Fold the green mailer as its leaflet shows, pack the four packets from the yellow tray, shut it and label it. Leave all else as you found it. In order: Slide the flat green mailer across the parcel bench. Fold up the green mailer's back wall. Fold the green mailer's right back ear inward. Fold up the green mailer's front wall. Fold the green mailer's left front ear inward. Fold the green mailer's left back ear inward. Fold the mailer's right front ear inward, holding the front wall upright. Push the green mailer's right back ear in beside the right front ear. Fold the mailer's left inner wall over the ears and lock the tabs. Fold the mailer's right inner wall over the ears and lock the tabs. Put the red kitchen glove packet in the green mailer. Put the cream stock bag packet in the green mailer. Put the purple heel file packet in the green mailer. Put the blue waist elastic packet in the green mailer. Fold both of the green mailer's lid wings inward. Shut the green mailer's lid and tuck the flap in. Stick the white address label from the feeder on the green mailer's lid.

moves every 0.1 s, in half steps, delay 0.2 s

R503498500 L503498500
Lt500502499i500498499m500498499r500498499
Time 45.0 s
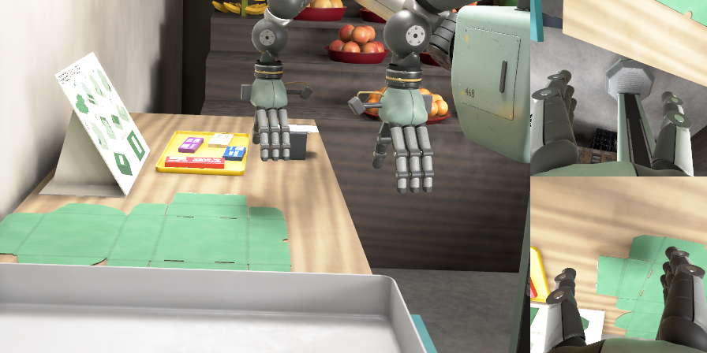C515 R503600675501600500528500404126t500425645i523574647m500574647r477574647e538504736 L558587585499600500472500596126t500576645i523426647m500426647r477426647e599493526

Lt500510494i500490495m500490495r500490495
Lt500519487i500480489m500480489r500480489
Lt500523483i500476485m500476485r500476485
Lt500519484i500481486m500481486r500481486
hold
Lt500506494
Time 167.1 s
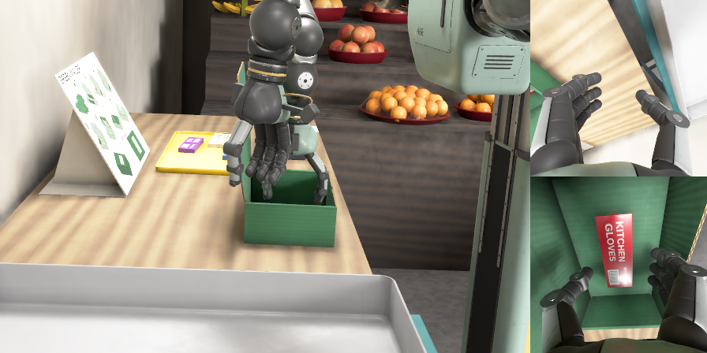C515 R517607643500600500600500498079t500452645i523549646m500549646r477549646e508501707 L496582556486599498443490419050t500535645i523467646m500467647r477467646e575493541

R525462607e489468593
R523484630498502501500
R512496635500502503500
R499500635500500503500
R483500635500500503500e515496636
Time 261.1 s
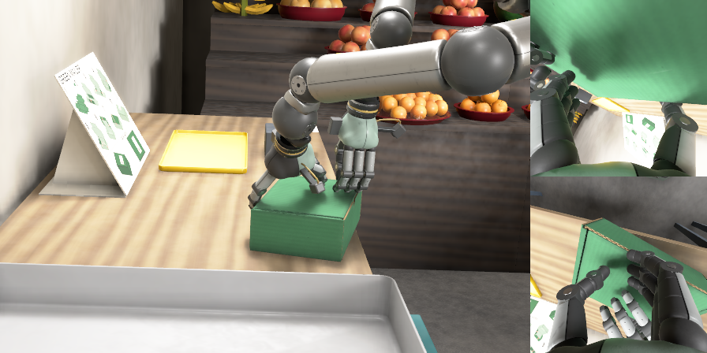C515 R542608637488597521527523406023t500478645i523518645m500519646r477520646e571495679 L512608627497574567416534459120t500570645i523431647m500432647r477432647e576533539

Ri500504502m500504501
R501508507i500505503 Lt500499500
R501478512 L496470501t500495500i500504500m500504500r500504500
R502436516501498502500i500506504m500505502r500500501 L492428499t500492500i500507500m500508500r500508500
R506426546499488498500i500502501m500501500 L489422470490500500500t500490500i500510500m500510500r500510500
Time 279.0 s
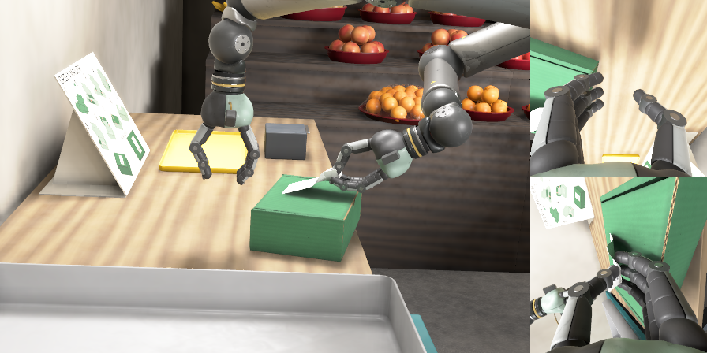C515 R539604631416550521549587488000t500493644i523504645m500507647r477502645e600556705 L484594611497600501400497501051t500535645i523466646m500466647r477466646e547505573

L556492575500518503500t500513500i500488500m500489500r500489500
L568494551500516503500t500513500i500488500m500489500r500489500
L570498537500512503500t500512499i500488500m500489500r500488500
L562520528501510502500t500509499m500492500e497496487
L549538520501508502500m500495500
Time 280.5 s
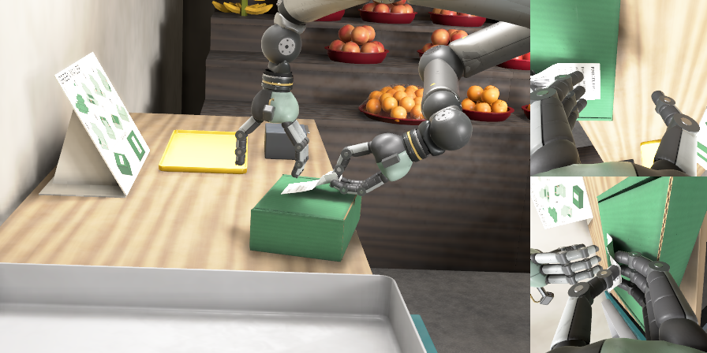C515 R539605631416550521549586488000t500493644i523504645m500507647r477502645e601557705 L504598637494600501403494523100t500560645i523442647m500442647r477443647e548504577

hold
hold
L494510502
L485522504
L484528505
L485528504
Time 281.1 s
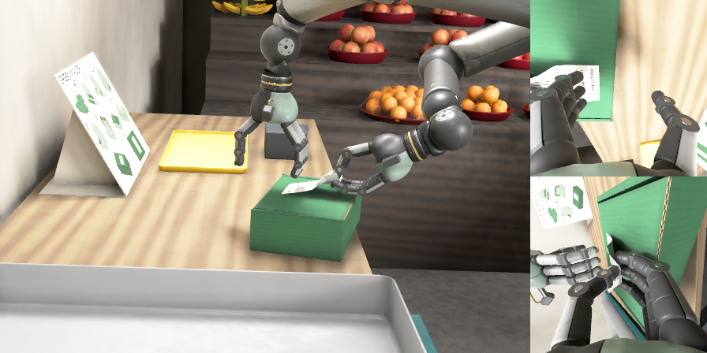C515 R539605631416550521549587488000t500493644i523504645m500507647r477502645e601557705 L503600637494600501403494523100t500560645i523442647m500442647r477442647e548506579

L493528501
L499526498
Rm500490496 L503516498
hold
hold
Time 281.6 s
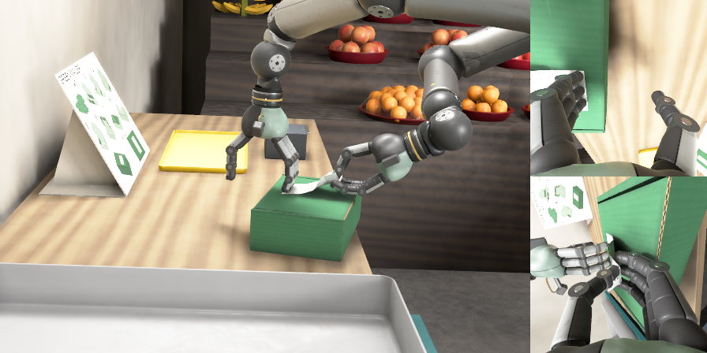C515 R539605631416550521549587488000t500493644i523504645m500507647r477502645e601557705 L500606638495600501403495523101t500560645i523442646m500441646r477441646e549510582

R502498499 Lm500502500
Rt500504499m500492497 L501506502
R500494500t500501500m500497499
R498490501t500500499m500501500 L503506500m500503500
R496490501t500499500i500501500r500501500 Lr500502501
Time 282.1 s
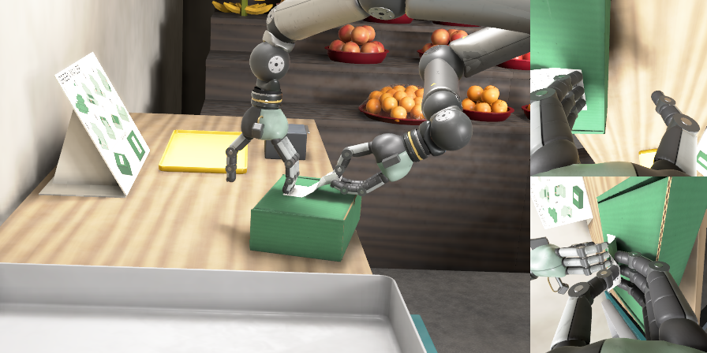C515 R539605631416550521549587488000t500493645i523504645m500507647r477502645e601557706 L500607638496600501403495523101t500559645i523441646m500441646r477441646e549511583

R496492501i500502500m500501500r500502500 L504504499i500501501m500503501r500502501
R493494501499500496500t500498500m500501500 L516494498
R491496502497500490500t500497500i500504500m500504500r500504500 L528488493i500501501r500502501
R494496502t500493500i500508501m500509499r500509501 L528500493m500499500r500501500
R498496501t500490500i500512501m500513499r500513501 L521516494r500499500
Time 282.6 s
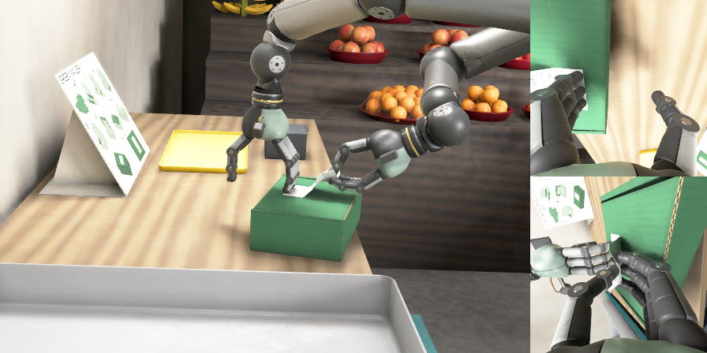C515 R537603631418554520552584487000t500491645i523506645m500509647r477504645e604561706 L503606637495600501403495523098t500560645i523442647m500444647r477443647e548509580

Rt500491500i500511501m500513498r500512501 L513518497i500500499
Ri500506501m500510499r500508501
Rt500496500i500503501 L504516499i500496500m500499500
Li500496500r500496500
Rm500501500 Lm500499500r500496500
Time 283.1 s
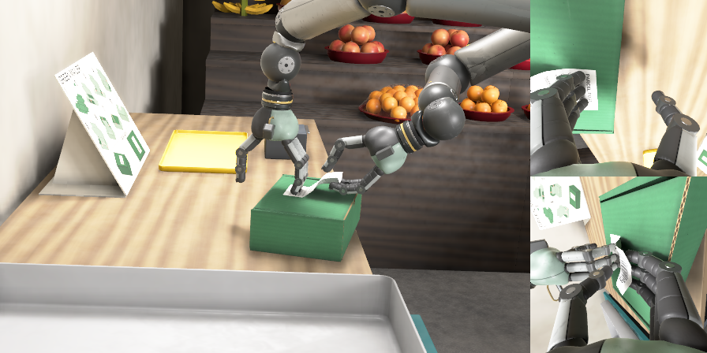C515 R537603632418554520553584487024t500481645i523518646m500523645r477518646e605562706 L505607637495600501403495523099t500560645i523444647m500443647r477445647e548509578

Rm500499501 Lr500495500
Rm500498501 Li500497500
R507498499m500497501 Lm500499500
R513498497m500496501 Li500496500r500494499
R518500496m500496500
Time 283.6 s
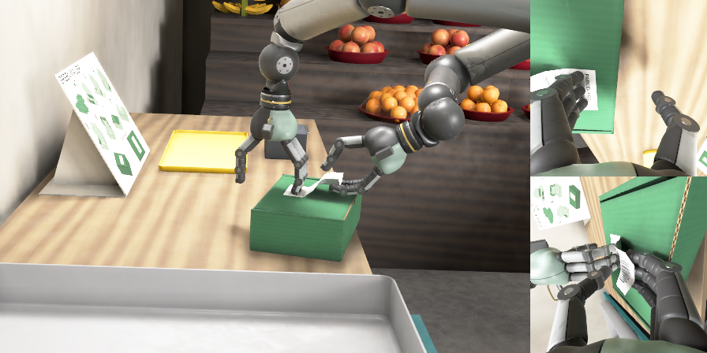C515 R537603632418554520553584487026t500479645i523519647m500523646r477518646e605562706 L505607637496600501403496523100t500560645i523443647m500442647r477444647e548509578

R518500496 Lr500494499
R518498496m500497499 Li500497500r500501500
R518496496
R519496495m500497499 Lm500503501r500504501
R521496494 Li500502501m500505501r500505501
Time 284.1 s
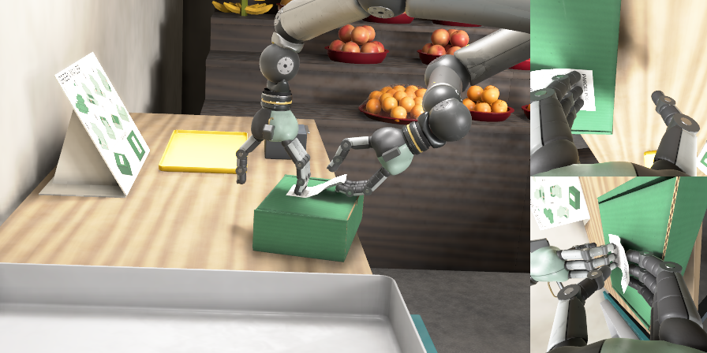C515 R541603631418554520552584487023t500479645i523519647m500520648r477518646e605562706 L505607637497600501403496523104t500560645i523438646m500438646r477438646e548510579

Li500505501m500506501r500506501
R508498497m500497498 Li500506501m500507501r500507501
Li500507501m500508502r500507502
Rm500497498 Li500507501m500508502r500508502
Li500508502m500509502
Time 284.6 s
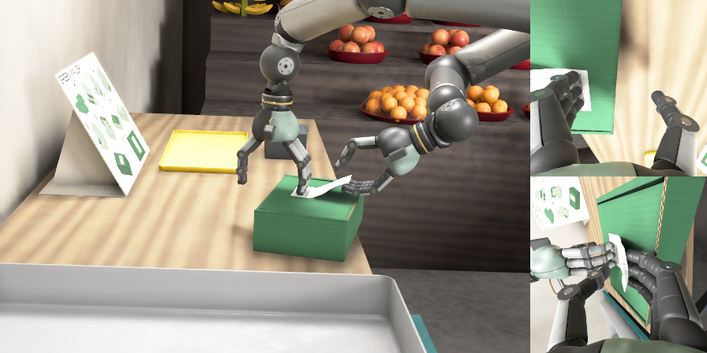C515 R543603630418554520552584487022t500479645i523519647m500519647r477518646e605562706 L506607637497600501403497523104t500560645i523437646m500438646r477439646e548510579

R510498497 Lr500508502
R515498496m500500499 Li500507502m500509502r500508502
R513500497m500502501 Li500507501m500509501r500508502
R512500496m500502501
R513500497 Li500507501m500508501r500508501
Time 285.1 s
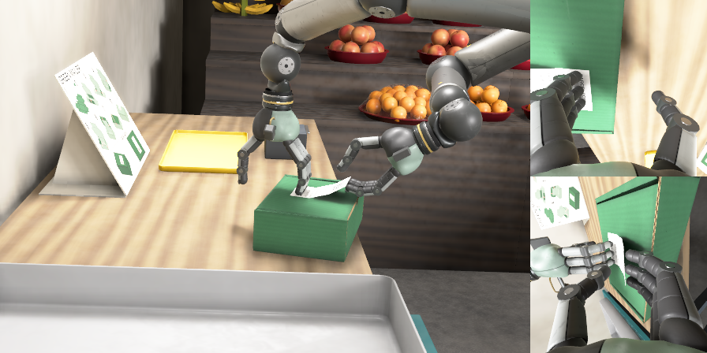C515 R545602630418554520553584487020t500479645i523519647m500517646r477518646e605563706 L506607637497600501403497523101t500560645i523441647m500441647r477441647e548510579

R513500497
hold
Lr500508501
R500500500
hold
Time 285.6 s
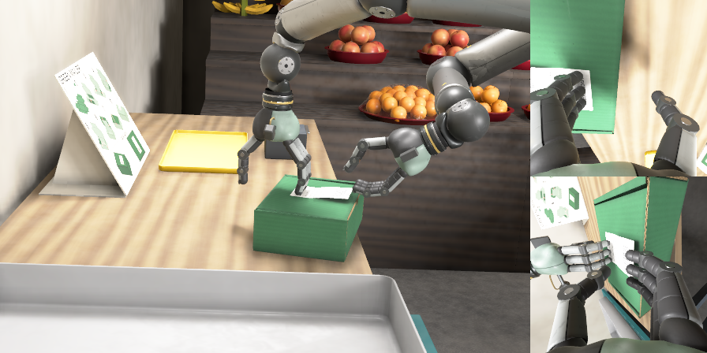C515 R548602629418554520553584487022t500479645i523519647m500519647r477518646e605563706 L506607637497600501403497523099t500560645i523442647m500443646r477442647e548510579

hold
Lm500506501
hold
R500502500
Lm500505501
hold
Lr500508501
Lm500505502
R514492502t500496500i500504500m500504500r500504500 L503504498
R539482505t500493500i500507500m500507500r500508500e506498511 L513488495
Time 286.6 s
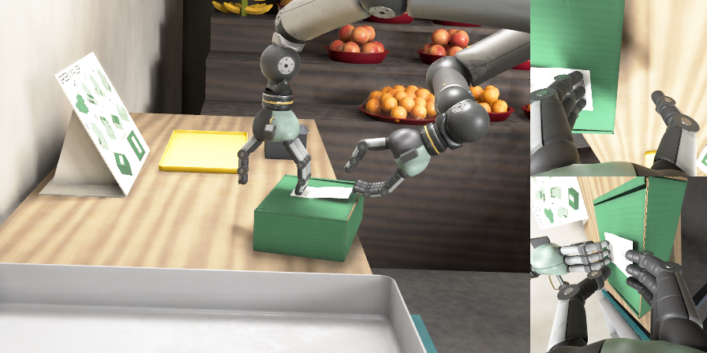C515 R548602629418554520553584487022t500479645i523519647m500519647r477518646e605563706 L506607637497600501403497523099t500560645i523443647m500443647r477443647e548510579

R557468524t500490500i500510500m500510500r500510500 L525488493m500504501
R557454554t500489500i500511500m500511500r500511500 L532502493i500498500m500499500r500497500
R546450581r500508500 L526512495i500495499m500496499r500494499
R532452597 L514510499m500495499r500494499
R522456602e576468598 L513502497m500493499
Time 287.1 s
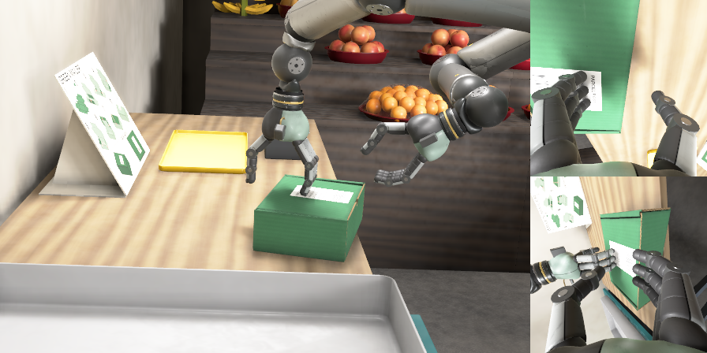C515 R559593640418554520553584487046t500468645i523531647m500531647r477531647e612561717 L511606635494600502403494523094t500560645i523445647m500448648r477446647e547508573

R518458605e588462596 L522490496m500491499r500498500
R515466577e574470572 L525490493m500493499
R508480537 L525504493m500499499r500499500
L518514494m500501500
R499500496 L508512494
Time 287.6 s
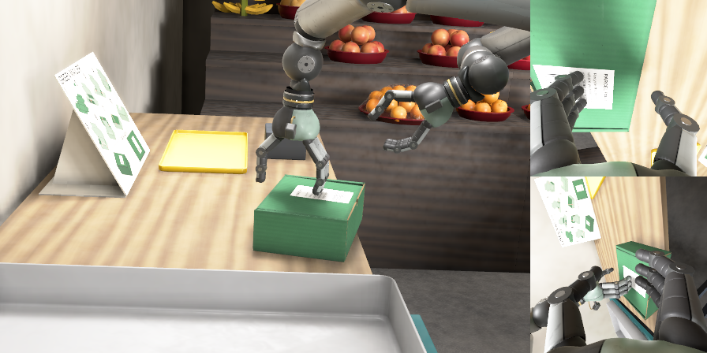C515 R564584662418555520553584487049t500466645i523533647m500533647r477533647e631554737 L516606634494600501403494523101t500559645i523442647m500440646r477442647e546507570

L509500495
L519486492m500501500
L525488493r500499500
L525504493
L519516495
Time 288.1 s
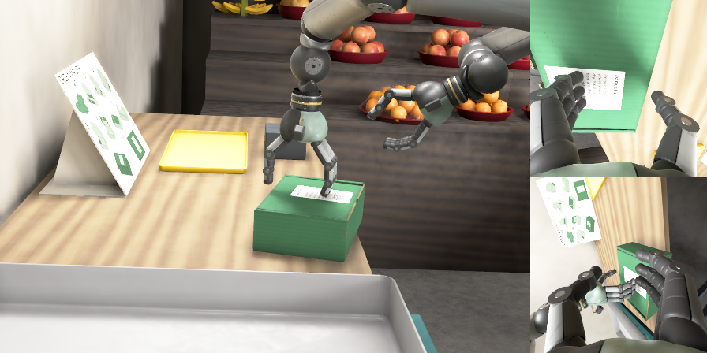C515 R564584661418554520553584487049t500466645i523533647m500533647r477533647e630554737 L520606633494600501403494523100t500559645i523442646m500442646r477442647e546506567

hold
L508498497
L519486495
L525486493
L522504493
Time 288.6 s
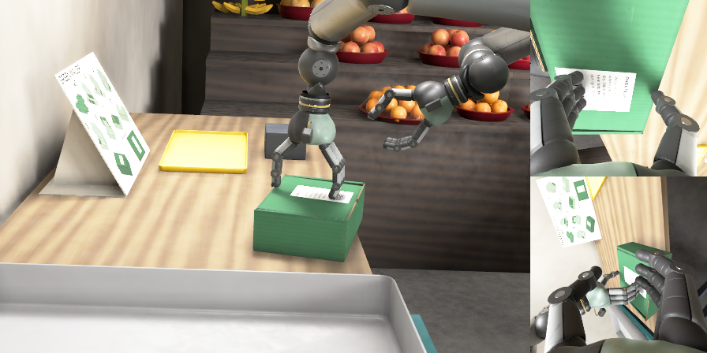C515 R564584661419554520553584487049t500466645i523533647m500533647r477533647e630554737 L524606632494600501403494523099t500559645i523442646m500442646r477442647e546507566

L516516495
hold
hold
hold
hold
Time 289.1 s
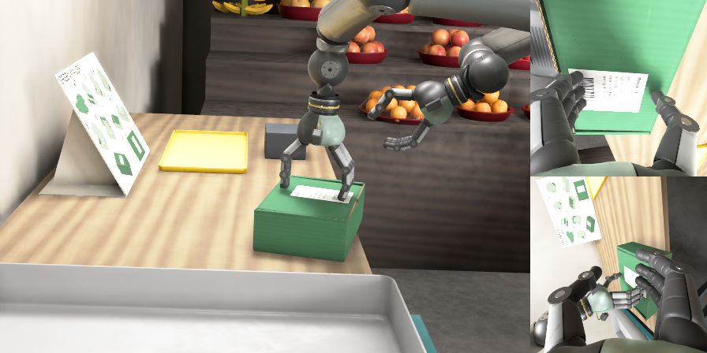C515 R564584661418554520553584487049t500466645i523533647m500533647r477533647e630554737 L527607632494600501403494523099t500559645i523442646m500442646r477442646e546507564

hold
hold
Li500499500
Lm500499500
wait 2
L502464486502498503500
L501428469504498505500
L500428439506500508500e507454418
R505498496 L501452413510500510500e512470392
L500466399511500511500e520484373
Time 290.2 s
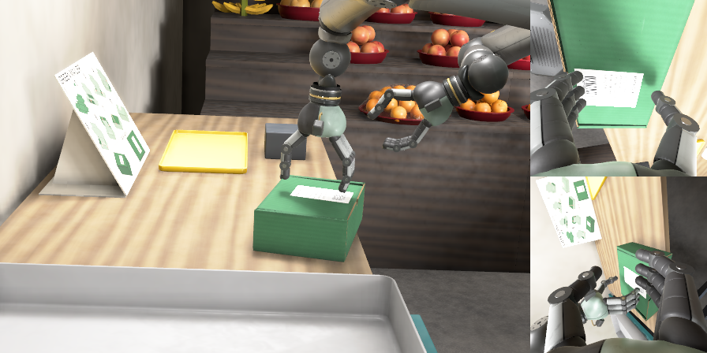C515 R564584661418554520553584487049t500466645i523533647m500533647r477533647e630554737 L526598628492600503403492522100t500559645i523442647m500442646r477442647e546501554

L500472399511502511500e530492373
L501474400511502511500
L501472400511500511500
L501472400511500511500
L501472400511500511500
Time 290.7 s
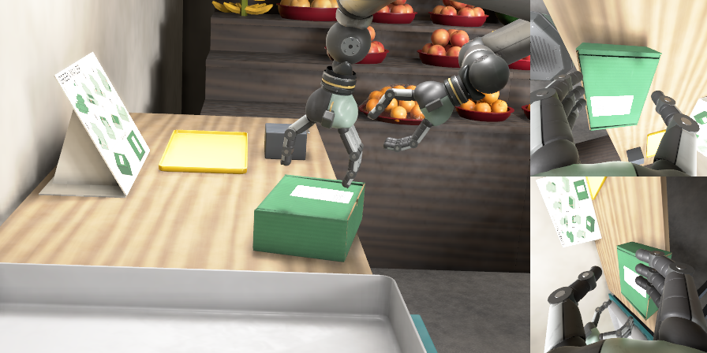C515 R564584661418554520553584487049t500466645i523533647m500533647r477533647e630554737 L526589601481597514405479522100t500559645i523442647m500442646r477442647e555499519

L501472400510500513500
L500474406510500513500
L501484443506500508500
L501494482
hold
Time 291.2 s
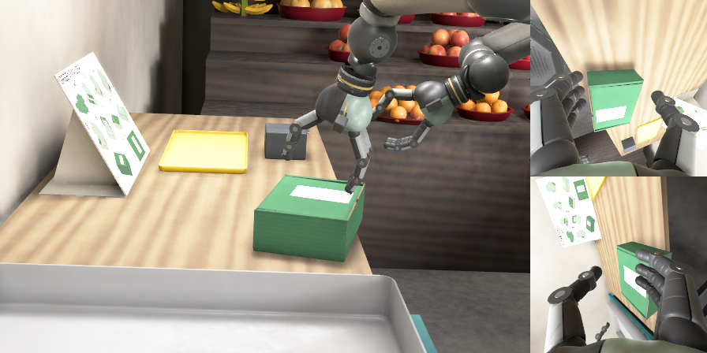C515 R564584661418554520553584487049t500466645i523533647m500533647r477533647e630554737 L525582575471593524408466519100t500559645i523442647m500442646r477442647e576506491

hold
hold
hold
hold
L503498500
